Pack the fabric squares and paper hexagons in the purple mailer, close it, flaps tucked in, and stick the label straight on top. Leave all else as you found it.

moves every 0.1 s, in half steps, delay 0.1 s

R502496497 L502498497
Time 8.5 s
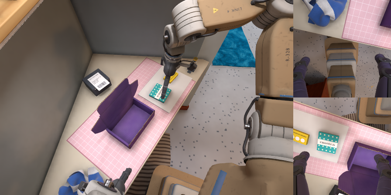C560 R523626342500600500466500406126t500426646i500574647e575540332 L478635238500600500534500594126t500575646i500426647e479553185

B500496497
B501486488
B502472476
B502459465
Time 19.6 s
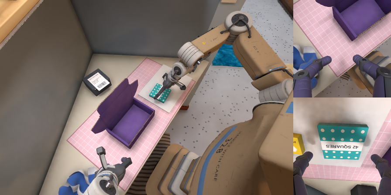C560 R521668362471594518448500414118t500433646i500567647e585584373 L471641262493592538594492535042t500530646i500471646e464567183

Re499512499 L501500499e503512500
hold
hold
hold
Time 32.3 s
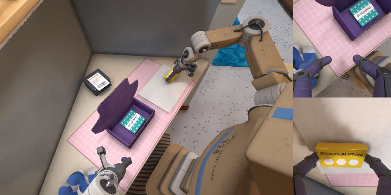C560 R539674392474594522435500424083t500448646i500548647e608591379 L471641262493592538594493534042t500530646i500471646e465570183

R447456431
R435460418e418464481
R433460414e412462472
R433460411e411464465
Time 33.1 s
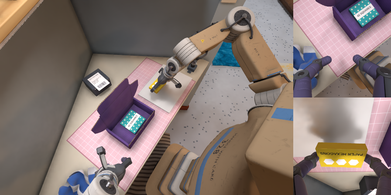C560 R514658360474594523435501424083t500448646i500548647e579576367 L471641262493592538594493534042t500530646i500471646e465569183

R435490407499494501500e421496438
R433496406499494501500e423500432
R435500407499494501500
R433498406500494500500
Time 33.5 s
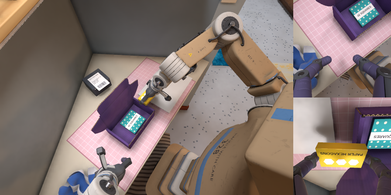C560 R499657341474594521438501422083t500448646i500548647e563573353 L471641262493592538594493534042t500530646i500471646e465570183

R435498407501494501500
R436498406500494503500
R440498410499494501500
R464496445
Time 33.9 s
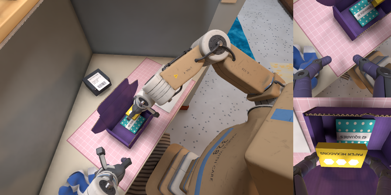C560 R485657321473594520441501419083t500448646i500548647e549575335 L471641262493592538594492534042t500530646i500471646e465570183

R489498480500498503500
hold
hold
hold
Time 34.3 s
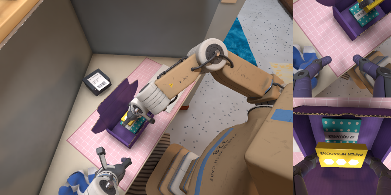C560 R481657316472594520442500419083t500448646i500548647e545577328 L471641262493592538594493534042t500530646i500471646e465569183

hold
R504496501
R504498504
R504498504
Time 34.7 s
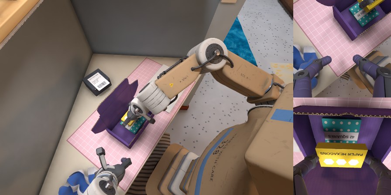C560 R481657316472594520442500418083t500448646i500548647e545577328 L471641262493592538594492534042t500530646i500471646e465570183

hold
hold
R501522501
R501548501e487526496
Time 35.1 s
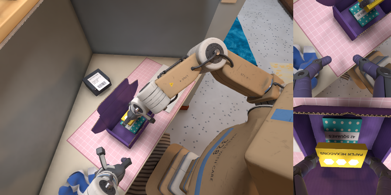C560 R481658317472594520442500419083t500448646i500548647e545577328 L471641262493592538594492534042t500530646i500471646e465570183

R501562501
R503558500
R503548500
R504534501t500513500i500480499
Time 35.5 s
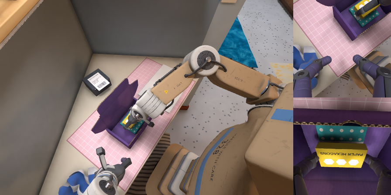C560 R481669317472594520442500419083t500448646i500548647e543583329 L471641262493592538594492534042t500530646i500471646e465569183

R503516500t500504500i500493500
Rt500499500i500501500
R503498500t500497500i500503500
Rt500496500i500505500
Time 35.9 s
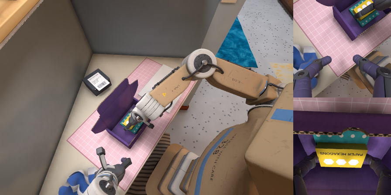C560 R481674317472594520442500419086t500447646i500549647e542586329 L471641262493592538594492534042t500530646i500471646e465569183

Rt500491500i500510500
Rt500494500
Rt500497500i500505500
Rt500501500
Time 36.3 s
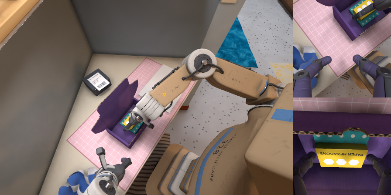C560 R481674317472594520442500418103t500439646i500559647e542586329 L471641262493592538594492534042t500530646i500471646e465569183

hold
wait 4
R506462500 L493486527
R508426500t500506500i500495500 L483476551
R513408507t500512500i500489500 L479472564
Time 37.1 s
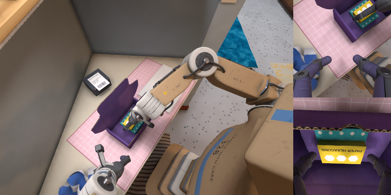C560 R481672317472594520442500419103t500440646i500559647e543585329 L470640264493592539594492534042t500530646i500471646e465569184

R517406517500496500500i500489500 L476474564
R520412537499480501500t500508500i500489500 L478474562
R524418555497464503500i500489500e561450569 L478474562
R527426566494456503500t500503500i500489500e571458579 L478472562
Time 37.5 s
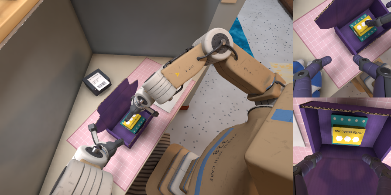C560 R484651322469594517450499413078t500452646i500547647e549573334 L464635278494592538594492534042t500530646i500471646e466566196

R529426571493452504500t500505500i500488500e577466576 L476472561
R527428572494452506500t500507500i500488500 L478476557
R524430572496454504500t500508500i500495500 L476482552
R513444564497462503500t500511500i500495500 L472490543
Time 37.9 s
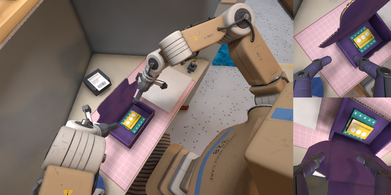C560 R489636336463593501482494402058t500459646i500533647e566565350 L458630291494592538594492534042t500530646i500471646e470564208

R496464552497472503500t500502500i500495499 L469498534
R473488544t500509498i500482496 L465506527
R461502537500496500500t500503499i500496499 L466508523
R472506520t500513498i500487497 L479504513
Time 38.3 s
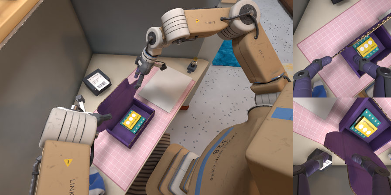C560 R488630347462592493499492400045t500465646i500527646e570565354 L452630298494592538594492534042t500530646i500471646e472566218

R492502506501500501500t500501501i500508502
hold
hold
hold
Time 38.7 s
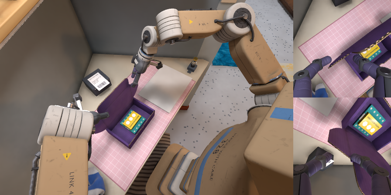C560 R484631349462592493499492400040t500471646i500527646e567566352 L450631300493592538594492534042t500530646i500471646e473566220

hold
R500498497 L503500497
R501498496
R501498496
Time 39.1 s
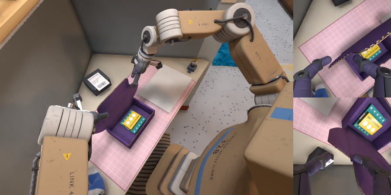C560 R484631349462592493499493400043t500470646i500529647e567566352 L449631300493592538594493534042t500530646i500471646e473567220

L503498497
hold
hold
R503518497500502500500 L503518497501498499500
R503538497499504499500 L503538497501494499500
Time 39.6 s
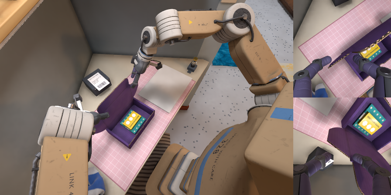C560 R483632349461592494499493400043t500470646i500529647e567566352 L450631300493592539594492535042t500530646i500471646e473567220

R501550499497506500500 L501550499500494497500
R501546499497508500500 L501546499500492497500
R501526496492524500500 L504526499503476492500
R504504493486540500500 L507504496506458486500
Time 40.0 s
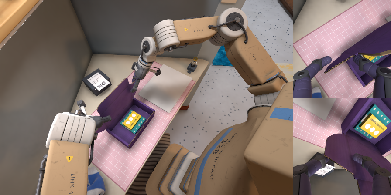C560 R483642349462592494493490401043t500470646i500529647e566571355 L450641300493592538591490540042t500530646i500471646e469572220

R507492490482550501500 L510494496507450482500
R510494490480552500500 L513492496508450483500
R508494489480552503500e506506508 L514492494508448483500
R510492487483550506500e511504511 L516494493510448484500
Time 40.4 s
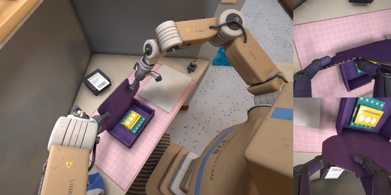C560 R484641347460591496459478412043t500470646i500529647e567573357 L451641300490591540570477568043t500530646i500470646e467574218

R513492484482552507500e510506513 L520494494513448484500i500501500
R511494480480552509500t500501500 L521494496514448486500
R507494479480552509500 L523492500514448486500
R506494475480550509500i500501500 L524492504515450484500i500502500
